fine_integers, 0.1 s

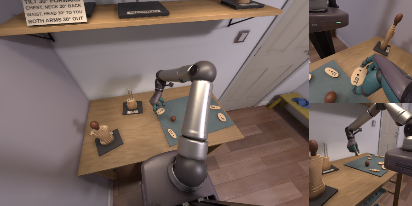R 454 2 142, -39 -24 -89, -52 86 -1, 38, tips 15 11 125, 15 83 126, 7 45 63, -10 42 56, -22 42 51. Base. Camera 17 138 805, 61 -13 -79, -21 -98 0
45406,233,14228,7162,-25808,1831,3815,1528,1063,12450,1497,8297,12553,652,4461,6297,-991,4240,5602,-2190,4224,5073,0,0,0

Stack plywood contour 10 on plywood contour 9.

46071,994,15164,4209,-26398,1007,2314,1636,2964,12241,1634,6588,12357,652,4462,6288,-1003,4259,5590,-2155,4225,5060,-8,-12,0
